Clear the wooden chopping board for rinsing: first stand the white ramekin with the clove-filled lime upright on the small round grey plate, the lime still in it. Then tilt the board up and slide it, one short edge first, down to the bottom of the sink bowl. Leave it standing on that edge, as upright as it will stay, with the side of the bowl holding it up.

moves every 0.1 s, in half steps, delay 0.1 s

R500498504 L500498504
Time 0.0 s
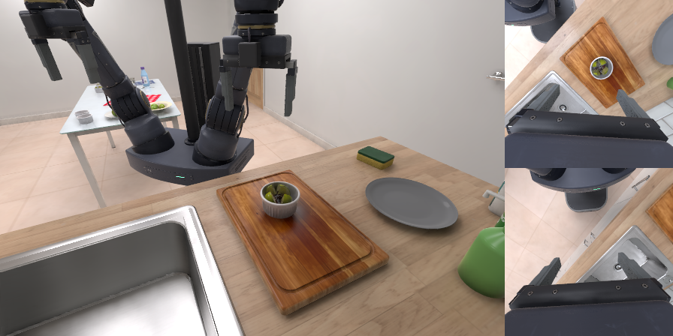C531 R400525392500600500594500465110e362487458 L500538368500600500594500465110e502485446

L502506502500502500500
L506520500500504500500
L514544499500508500500
L522568498500510500500
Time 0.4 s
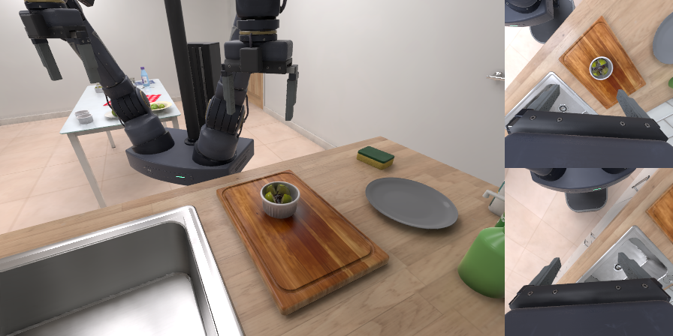C531 R400525392500600500594500465110e362487458 L501543368500600500592500462110e501485446

L528586496498514500500
L533598495498516500500
L533594495500516500500
L532592497500516500500
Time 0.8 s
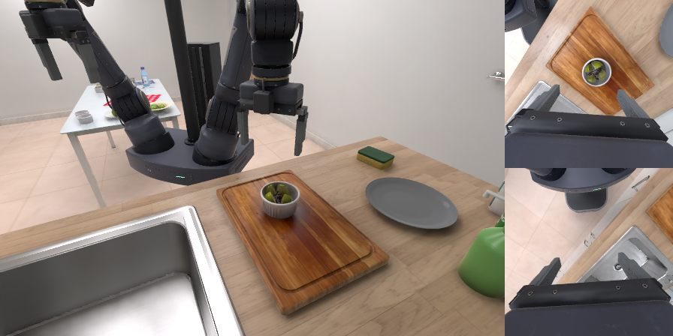C531 R400525392500600500594500465110e362487458 L508562366500600500588500452110e501485442

L524574498498512500500
L516550499498508500500
L508524501
L504508500500502498500
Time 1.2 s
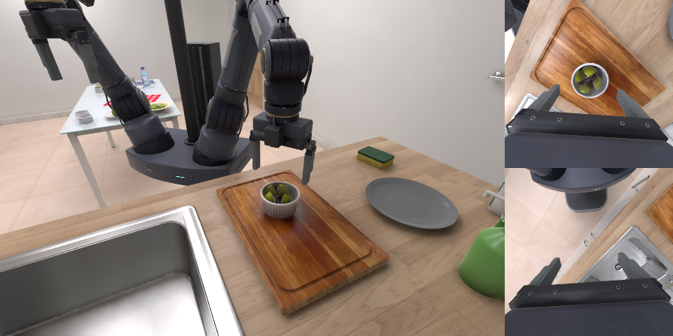C531 R400525392500600500594500465110e362487458 L512574365499600500584500446110e501486437

hold
L498498502
hold
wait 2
L498496504
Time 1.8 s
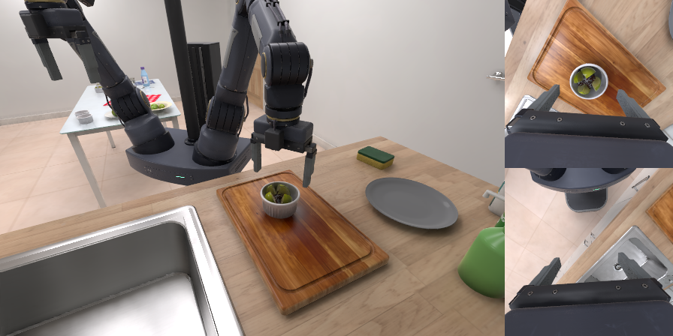C531 R400525392500600500594500465110e362487458 L512574365500600500584500446110e501486437

hold
L498496504
hold
hold
L500512504
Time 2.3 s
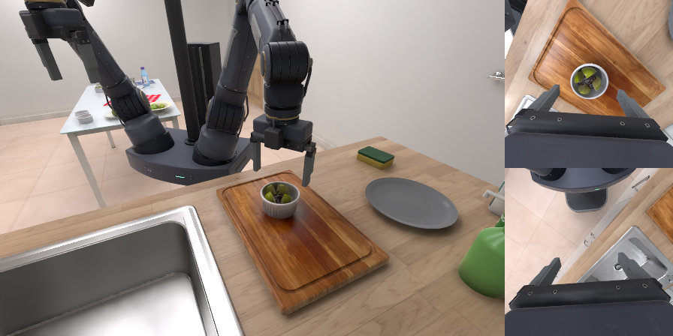C531 R400525392500600500594500465110e362487458 L512574365500600500584500446110e501486437

L500528502
L500544502
L500554502
L500558504
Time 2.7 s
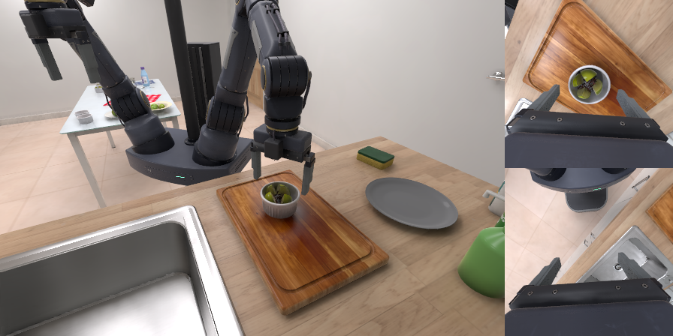C531 R400525392500600500594500465110e362487458 L512581365500600500584500446110e501486435

L498552504
L498542504
L500528502
L500514502
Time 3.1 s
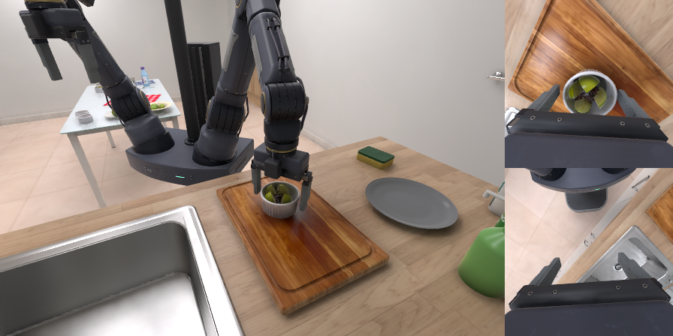C531 R400525392500600500594500465110e362487458 L512592366500600500584500446110e501488429

hold
hold
hold
L498498502498500500460
L498498502498500500460
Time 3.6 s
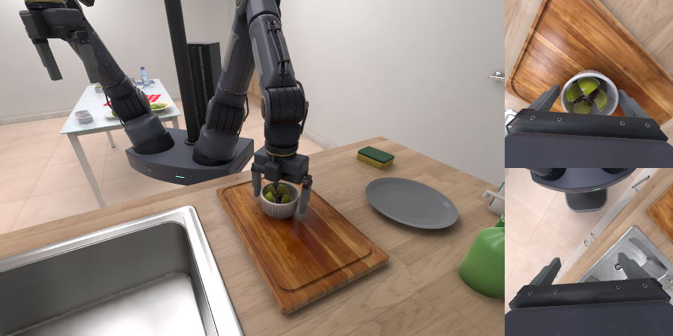C531 R400525392500600500594500465110e362487458 L512593365500600500584500446110e502488428

L500498502500500500460
hold
L500498502500500500460
L498498504500500500460
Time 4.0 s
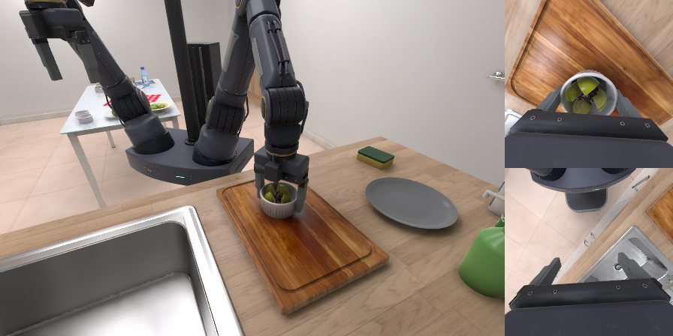C531 R400525392500600500594500465110e362487458 L512593365500600500584500446091e502488428

L498498504500500500490
L498498504500500500490
L500498502500500500490
L500498502
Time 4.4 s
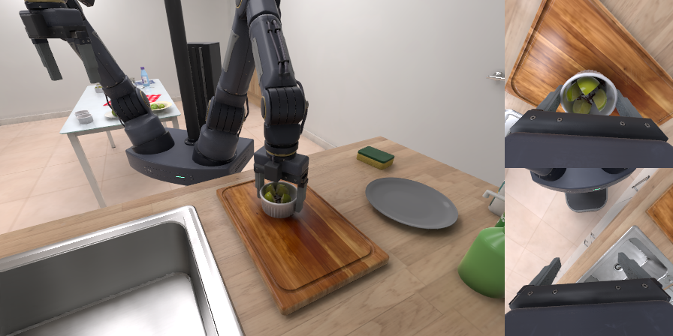C531 R400525392500600500594500465110e362487458 L512593365500600500584500446091e502488428

hold
hold
hold
hold
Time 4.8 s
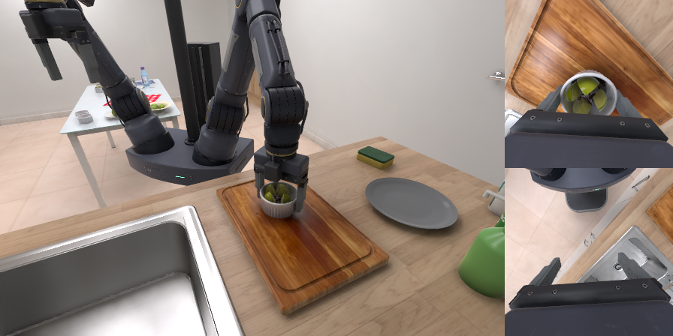C531 R400525392500600500594500465110e362487458 L512593365500600500584500446091e502488428

hold
L502488502
L506478502
L516464503
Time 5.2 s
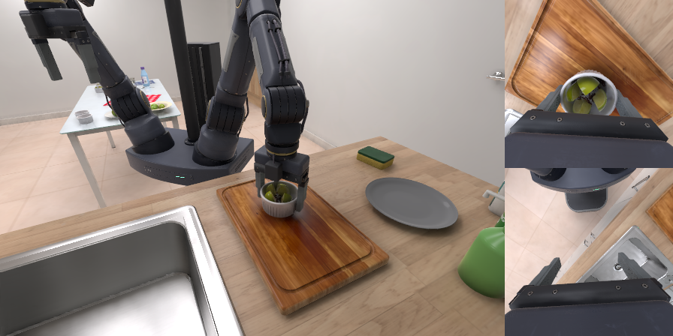C531 R400525392500600500594500465110e362487458 L512591365500600500584500446091e501488429

L530456504500502500500
L554462506500506500500
L576474508500508500500
L594486508500508500500
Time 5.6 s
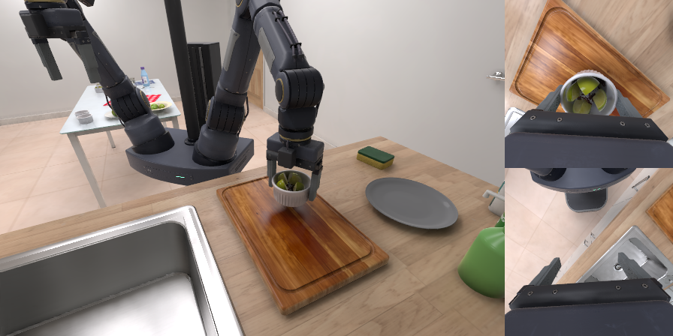C531 R400525392500600500594500465110e362487458 L523584366500600500582500443091e502487431

R498500502 L604492508500510500500
L606496509498510500500
L608496509498510498500
L607494511500510498500
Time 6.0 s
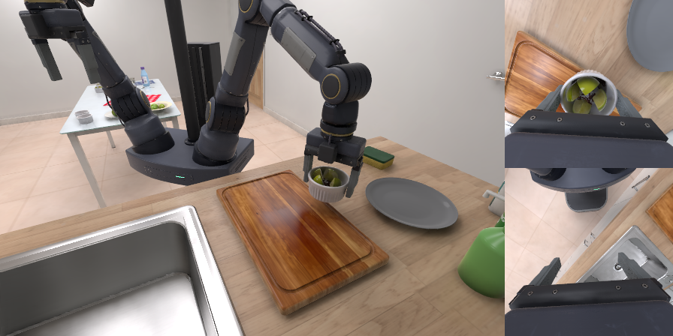C531 R400525392500600500594500465110e362487458 L543584367499600500579500438091e504489427

L604494508500510498500
L604496508500510500500
L608496509500510500500
L606496509498510498500
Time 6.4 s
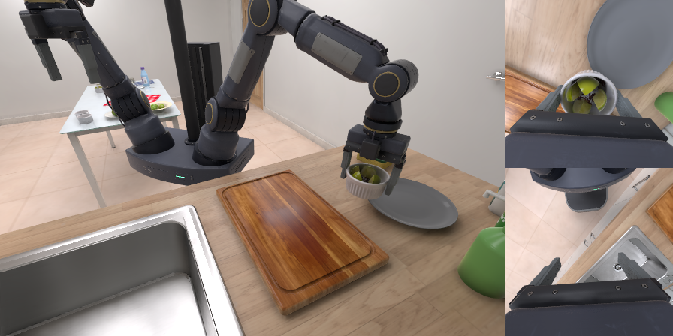C531 R400525392500600500594500465110e362487458 L568583369499600500573501432091e512497416

L598500508498510498500
L584508509500508498500
L570520508500506500500
L550528506498504500500
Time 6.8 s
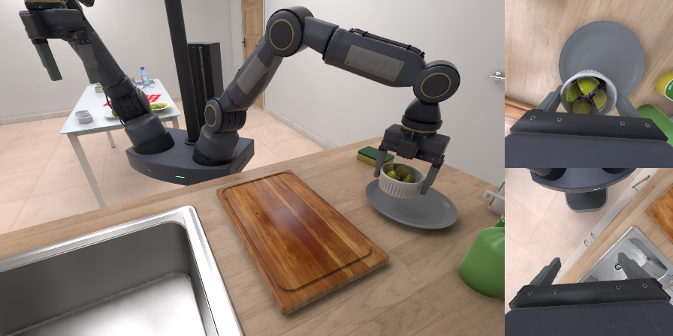C531 R400525392500600500594500465110e362487458 L585585370500600500569500428091e520505411

L536532505
L522524504500502498500
L514514501
L506504502
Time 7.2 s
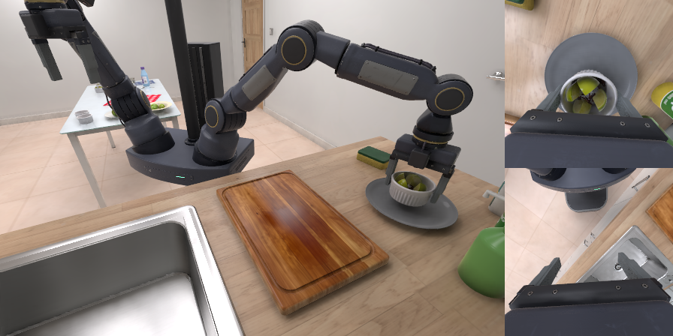C531 R400525392500600500594500465110e362487458 L592591371500600500568500426091e526512408

hold
hold
hold
L498500502
L498504502
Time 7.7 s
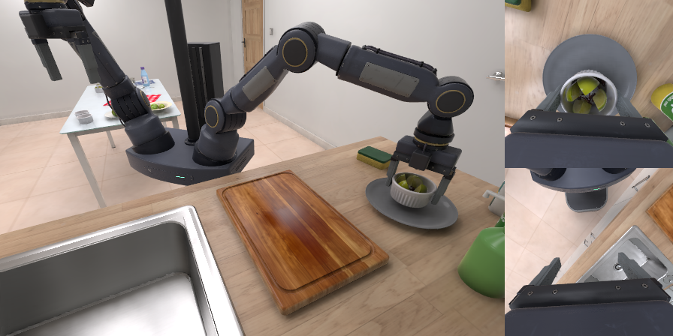C531 R400525392500600500594500465110e362487458 L592592371500600500568500426091e526513408

L498508502
L500508502
L500508504
L498508504
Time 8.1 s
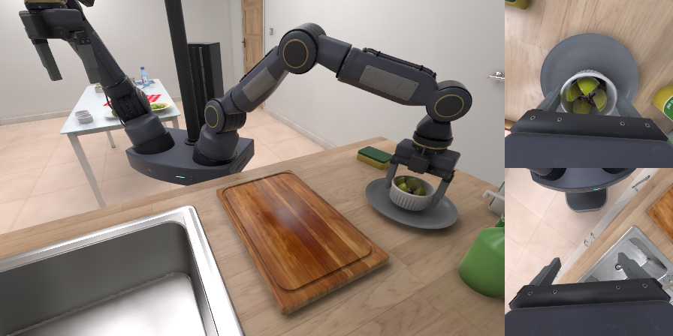C531 R400525392500600500594500465110e362487458 L593594371500600500568500426091e527513408

L498508504
L498508502
L500506502
L500506502
